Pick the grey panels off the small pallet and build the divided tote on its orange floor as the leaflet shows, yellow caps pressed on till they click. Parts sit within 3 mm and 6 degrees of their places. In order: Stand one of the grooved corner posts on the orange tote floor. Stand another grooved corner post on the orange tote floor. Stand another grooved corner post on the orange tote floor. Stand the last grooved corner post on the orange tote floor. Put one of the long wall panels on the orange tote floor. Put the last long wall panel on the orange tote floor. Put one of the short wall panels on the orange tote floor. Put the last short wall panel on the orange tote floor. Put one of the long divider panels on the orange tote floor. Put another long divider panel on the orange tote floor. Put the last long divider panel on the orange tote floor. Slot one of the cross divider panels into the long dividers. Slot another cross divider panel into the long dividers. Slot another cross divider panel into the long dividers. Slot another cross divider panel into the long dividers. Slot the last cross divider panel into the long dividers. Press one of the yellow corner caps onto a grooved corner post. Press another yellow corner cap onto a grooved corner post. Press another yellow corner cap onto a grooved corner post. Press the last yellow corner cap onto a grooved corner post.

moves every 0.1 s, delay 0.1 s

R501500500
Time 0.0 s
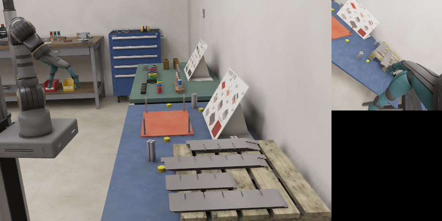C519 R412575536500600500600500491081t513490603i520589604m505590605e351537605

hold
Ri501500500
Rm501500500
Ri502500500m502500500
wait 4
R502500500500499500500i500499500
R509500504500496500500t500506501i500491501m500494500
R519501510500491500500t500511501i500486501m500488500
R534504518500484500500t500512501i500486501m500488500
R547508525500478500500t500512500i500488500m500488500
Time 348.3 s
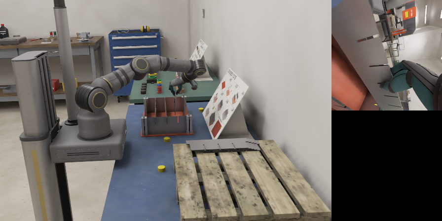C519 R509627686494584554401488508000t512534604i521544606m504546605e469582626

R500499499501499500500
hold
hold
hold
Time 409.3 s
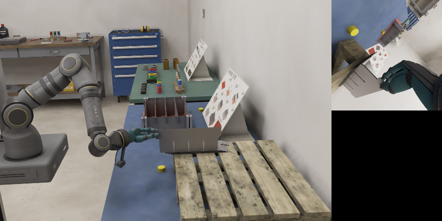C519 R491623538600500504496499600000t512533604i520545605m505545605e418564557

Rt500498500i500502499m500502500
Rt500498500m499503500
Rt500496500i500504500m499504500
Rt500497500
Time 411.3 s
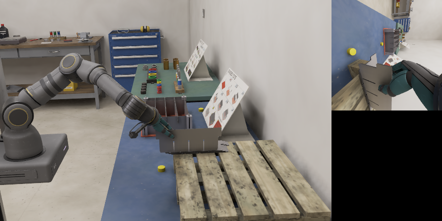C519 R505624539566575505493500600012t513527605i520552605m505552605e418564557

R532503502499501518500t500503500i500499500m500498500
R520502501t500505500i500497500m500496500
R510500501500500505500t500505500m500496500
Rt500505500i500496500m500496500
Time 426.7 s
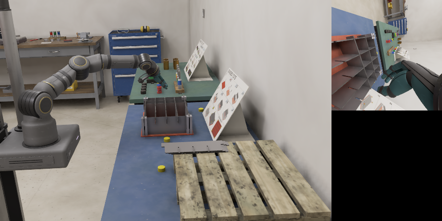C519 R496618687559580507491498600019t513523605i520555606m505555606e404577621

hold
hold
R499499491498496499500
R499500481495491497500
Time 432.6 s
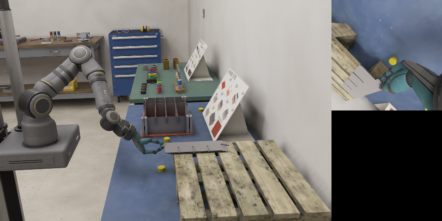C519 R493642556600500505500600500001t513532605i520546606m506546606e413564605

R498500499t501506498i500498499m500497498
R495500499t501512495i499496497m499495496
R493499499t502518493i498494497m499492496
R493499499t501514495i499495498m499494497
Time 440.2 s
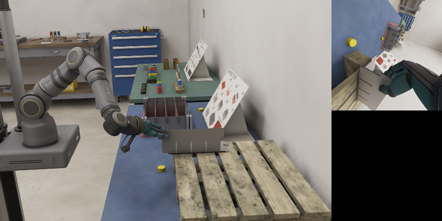C519 R500625539588547504495500600012t512527604i520552605m506552605e423559565

R526498501499501532500
R535500501499500530500
R541502501499500528500
R540503501499501523500
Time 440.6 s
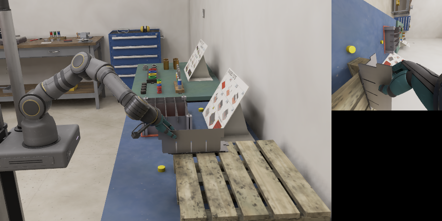C519 R508625539566575503495500600012t512527604i520552605m506552605e426564565

R532503502499501518500t501502500i500497500m500498500
R520502502t501504500i500495500m500495500
Ri500495500
Rt500504500i500494500m500495500
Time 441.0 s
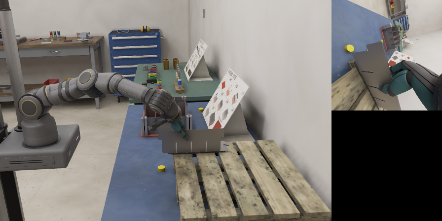C519 R517626539550587502496500600005t513530604i520548606m506548605e433580555

Rt500504500i500494500m500495500
Rm500495500
Rt500502499i499497499m500499499
Rt501510496i498495497m499497497
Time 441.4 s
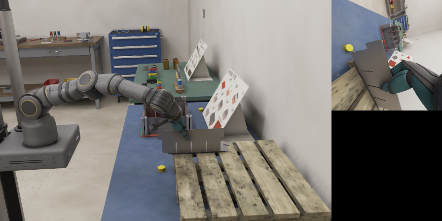C519 R518626540550586502496500600000t513531605i520544606m506544606e433580555

Rt502517493i498493496m499494496
Rt502519492i498493497
Rt503520492i498493497m499492497
hold
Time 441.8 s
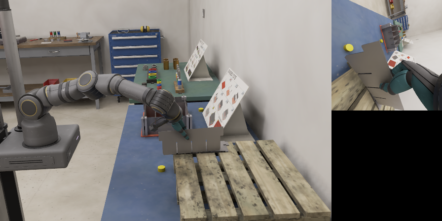C519 R518627540550586502496500600000t512532604i519541605m505544604e433580555

R500497500
R500490500
R500481500
R499475500
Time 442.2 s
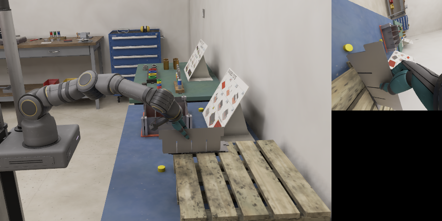C519 R518624540550586502496500600000t512532604i519541605m504543605e432579554

R499475500
R499482500
R500489500
hold
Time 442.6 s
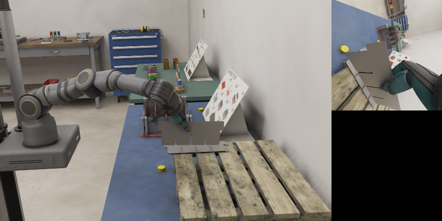C519 R518618540550586502496500600000t512532604i519541605m504543605e432578554

hold
hold
hold
R498492506501500500500
R497485515
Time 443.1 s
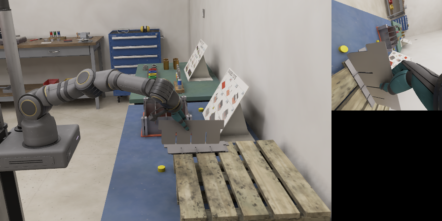C519 R518617540550586502496500600000t512532604i519541605m504543605e431578554

R494481534501501499500
R490483552501502499500
R486488568502502499500
R484492576
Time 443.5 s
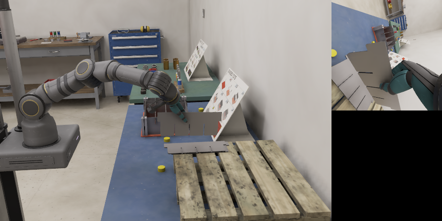C519 R516612551551586503497499600000t512532604i519541605m504543605e430570562

R483495579501501499500
R484497580501501499500
R483499581
R484500581
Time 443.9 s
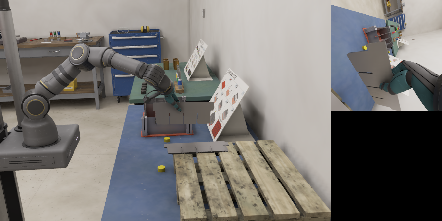C519 R511611577552585503499497600000t512532604i519541605m504543605e421558580

R484501581501500500500e471486533
R484502580e472490531
R484503580502501499500
R484503580
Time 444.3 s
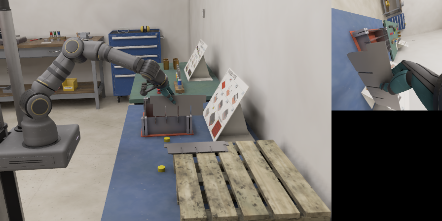C519 R506612603553585503499496600000t512532604i519541605m504543605e412553591

R484504580
R484504580501501499500
R484505580501501499500
R484506580
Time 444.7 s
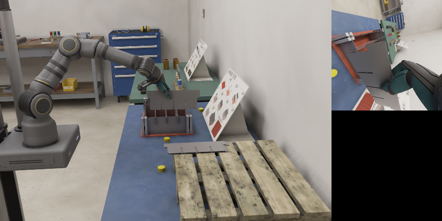C519 R501614632553584504501495600000t512532604i519541605m504543605e403552601

R484507580502501499500
R484508580
R484509580502501498500
R484511578502501498500e493527532
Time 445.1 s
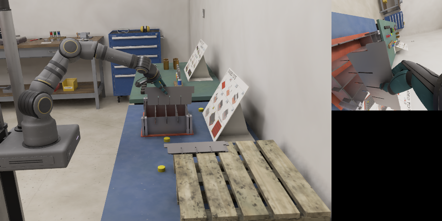C519 R496616655554584504502494600000t512532604i519541605m504543605e401555607

R485514574502501498500e495530530
R486517567502501498500t502520491i499494497m500492495
R490518551502501498500
R493517535502501499500
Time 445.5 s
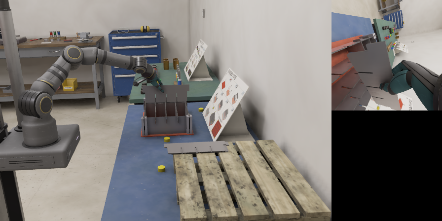C519 R492621679555583505503493600000t512532604i519541605m505543605e399564616

R497512518502501499500
hold
hold
hold
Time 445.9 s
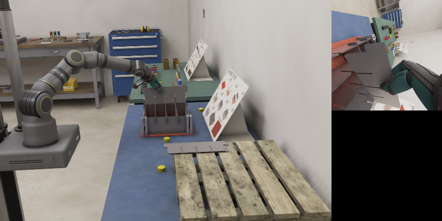C519 R491625686556583505504491599000t512532604i520541605m505544605e399570620

hold
R500499499
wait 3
R500500498501501500500
R501502498501503500500
R501503498502503500500t504520492i498495498
R501503498502503500500
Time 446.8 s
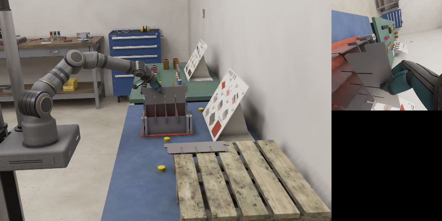C519 R491625686556583505506490599000t512532604i520541605m505544605e399570620

R500502498
R500501499501502500500
hold
R500499499
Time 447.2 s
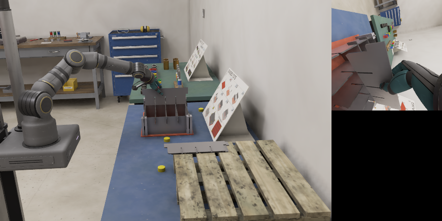C519 R491626686556582505508488599000t512532604i519541605m505544605e399570620

hold
hold
R500499499499498500500
R500499499498497500500
R500499499498497500500
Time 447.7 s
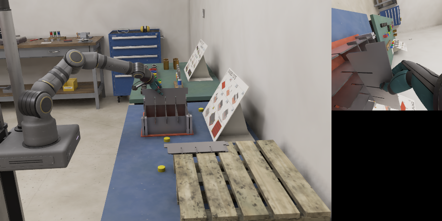C519 R491626686556582505508488599000t512532604i519542605m505544605e399570620

hold
hold
hold
R501503499500499500500
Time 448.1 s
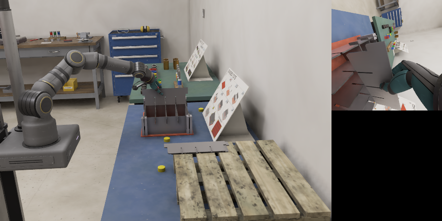C519 R491627686556583505505490599000t512532604i519542605m505544605e399570620

R501506499
R500510499
R500511499
R500516499
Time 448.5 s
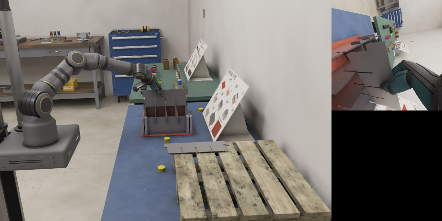C519 R491629686556583505505490599000t512532604i519542605m505544605e400571620

R500520499
R500523499
R500521499
R500514499
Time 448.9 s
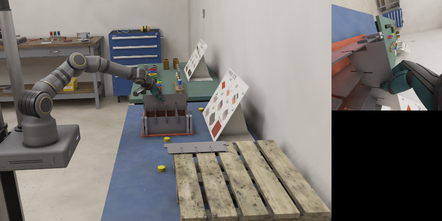C519 R491636686556583505505491599000t512532604i519542605m505544605e401573620

hold
R500502499
hold
hold
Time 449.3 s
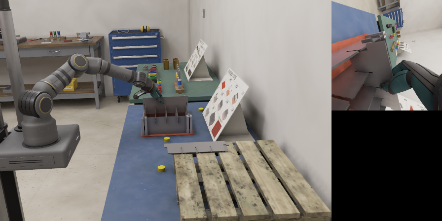C519 R491638686556583505505490599000t512532604i519542605m505544605e402574621

R500499499
R500500499500499500500
R500503499499498500500
R500505499
R500507499
R500507499500499500500
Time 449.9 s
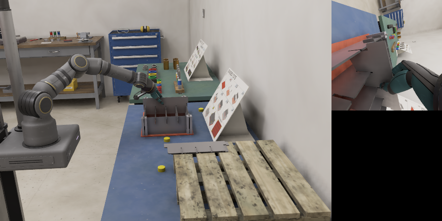C519 R491640686556583505503491600000t512533604i519542605m505544605e402575621

R500508499t503521491
R500507499
R500506499
R500505499
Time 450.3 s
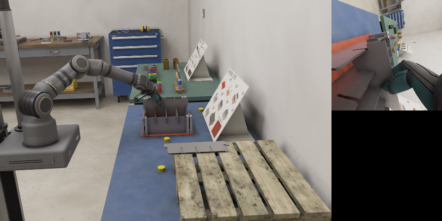C519 R491643686556583506502491600000t512533604i519542606m505544605e403576621

R500505499
R500504499
hold
hold
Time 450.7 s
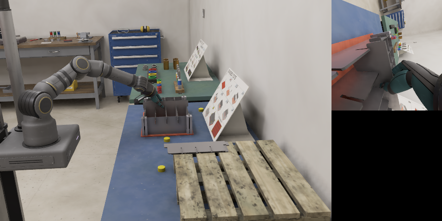C519 R491644686556583506502491600000t512533604i519542606m505544605e403577621

hold
R500505499
R500511499
R500515499
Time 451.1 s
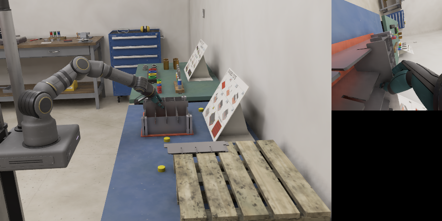C519 R491645686556583506502491600000t512533604i519542606m505544605e404577621

R500516499
R500513499
R500509499t502515494i500497499m499494497
Rt501505498i500499499m500498499
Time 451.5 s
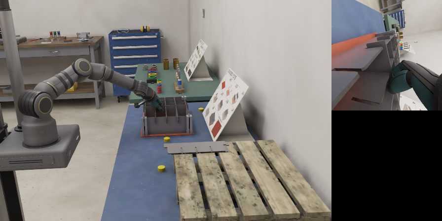C519 R491651686556583506502491600000t512533604i520542606m505544605e405580621

Rt500499500i500501500m500501500
Rt500499500m500501500
R500500499t500499500i500503501m500502500
Rt500499500i500504501m500503500
Rt500495500i499508500m500506500
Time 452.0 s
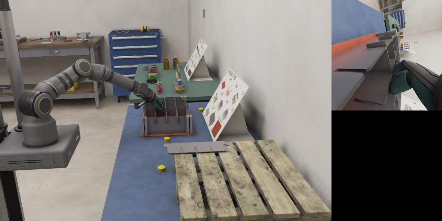C519 R491651686556583506502491600001t512530605i519543606m505546605e405580621

Rt501491500i499512500m500508500
Rt501493500i500511500
Rt501497500i501507499
Ri501502499
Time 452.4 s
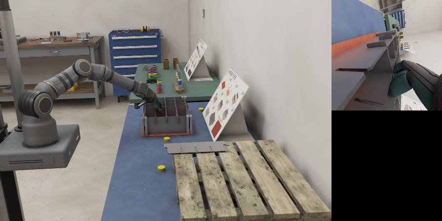C519 R491651686556583506502491600017t513523605i519553606m505553605e405580621

hold
hold
hold
R500491499
R500482499
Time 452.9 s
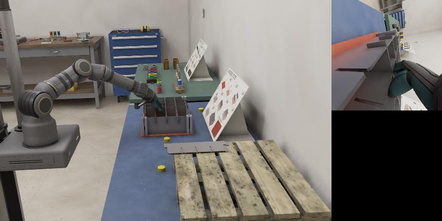C519 R491651686556583506502491600019t513523605i520555605m505554605e405580621

R500469499
R500458499t500501500
R500449499
R500443499
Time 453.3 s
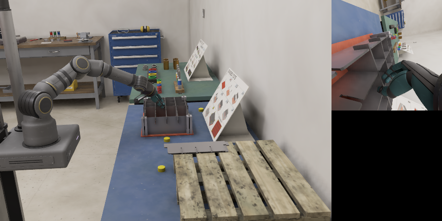C519 R491639686556583506502491600018t513524605i520555605m505554605e403574620

R500443499
R500446499
R501457499
R500469499
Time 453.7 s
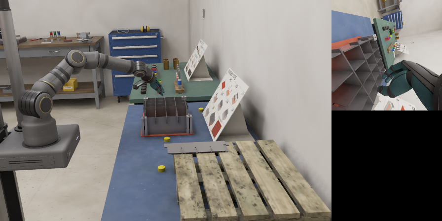C519 R491622686556583506502491600018t513524605i520555605m505554605e400569619

R500481499
hold
hold
hold
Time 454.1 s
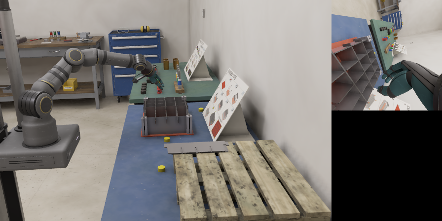C519 R491618686556583506502491600018t513524605i520555605m505554605e399568618

hold
B503503500
B511511500
B519519500
B521521500
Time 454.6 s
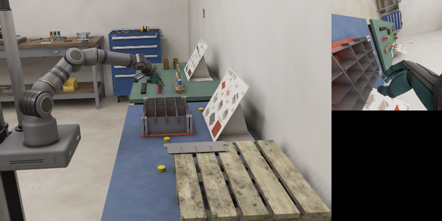C519 R493617689556583506502491600018t513524605i520555605m505554605e403568623

B515514500
hold
hold
hold
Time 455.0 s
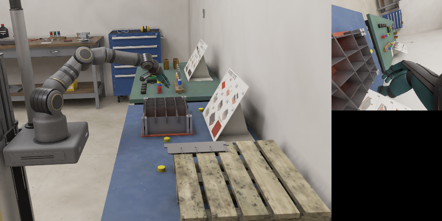C519 R499618695556583506502492600018t513524605i520555605m505554605e407568627

hold
hold
hold
R500499497
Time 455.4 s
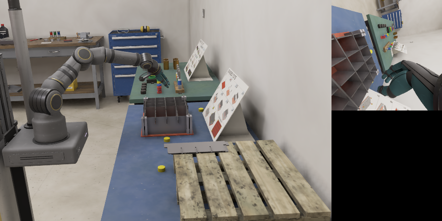C519 R498618694556583506502491600018t513524605i520555605m505554605e407568626

R499499489499497497500
R498500476497494493500
R495500457495488486500
R492502441492483481500
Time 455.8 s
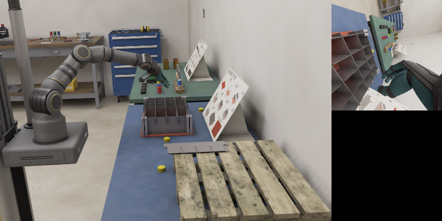C519 R498618690559580507498493600018t513524605i520555605m505554605e406565625

R490503428490480477500
R489504421489478475500e489462462
R490505418488477474500e491469464
R491505416488477474500e493476467
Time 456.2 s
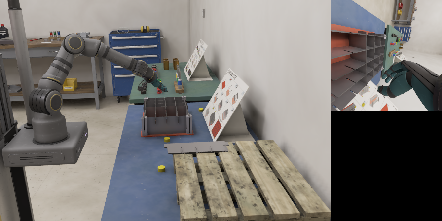C519 R495618668576564514476506597018t513524605i520555605m505554605e402552614

R492505415486478475500e496481469
R493505415485479475500e497485472
R493506416483482477500e498487474
R494507416481484478500e499490477
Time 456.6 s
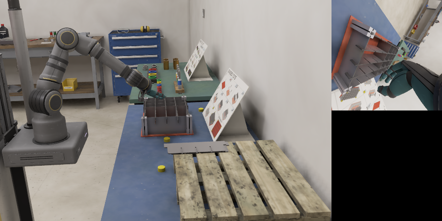C519 R493619641586543526459530586018t513524605i520555605m505554605e400544604

R494507416479487479500e498491478
R495507416477490480500e497492479
R495508417474494481500e495492480
R496508417472498482500e494492481
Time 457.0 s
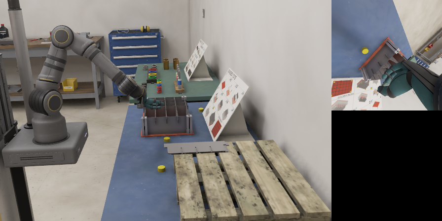C519 R491621612591527530460562567018t513524605i520555605m505554605e399541595

R496509418470501483500e493493483
R496510418468504483500e494494486
R497510418467506483500e496497491
R497511419466508483500e503501500
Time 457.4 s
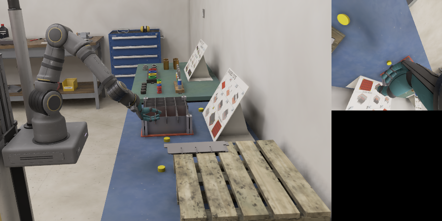C519 R490624589596518522473585546018t513524605i520555605m505554605e397539591

R498511423466509484500e513508513
R498511428468509485500
R499508442474507487500
R500505456480505490500
